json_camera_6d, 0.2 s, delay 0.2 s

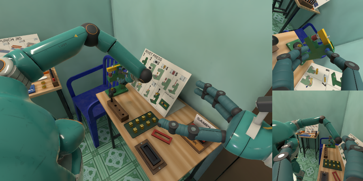R 109 30 306, -71 -40 59, 70 -47 53, 126, tips 0 -75 146, 12 74 147, -12 74 147. L -91 -101 861, -57 -13 81, 22 -97 0, 47, tips 0 32 145, 12 -32 147, -12 -32 146. Base. Camera 670, 0 -77 -63
{"right": {"position": [0.109, 0.030, 0.306], "rotation": [-0.069, -0.787, -0.613, 0.705, -0.473, 0.529], "gripper": 0.126, "thumb": [0.000, -0.075, 0.146], "index": [0.012, 0.074, 0.147], "middle": [-0.012, 0.074, 0.147]}, "left": {"position": [-0.091, -0.101, 0.861], "rotation": [-0.790, -0.184, -0.585, 0.224, -0.975, 0.003], "gripper": 0.047, "thumb": [0.000, 0.032, 0.145], "index": [0.012, -0.032, 0.147], "middle": [-0.012, -0.032, 0.146]}, "base": [0.000, 0.000, 0.000]}

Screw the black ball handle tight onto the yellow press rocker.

{"right": {"position": [0.109, 0.030, 0.306], "rotation": [-0.068, -0.788, -0.612, 0.705, -0.472, 0.530], "gripper": 0.126, "thumb": [0.000, -0.075, 0.146], "index": [0.012, 0.074, 0.147], "middle": [-0.012, 0.074, 0.147]}, "left": {"position": [-0.100, -0.091, 0.851], "rotation": [-0.792, 0.360, -0.494, -0.326, -0.932, -0.157], "gripper": 0.047, "thumb": [0.000, 0.032, 0.145], "index": [0.012, -0.032, 0.146], "middle": [-0.012, -0.032, 0.146]}, "base": [0.000, 0.000, 0.001]}
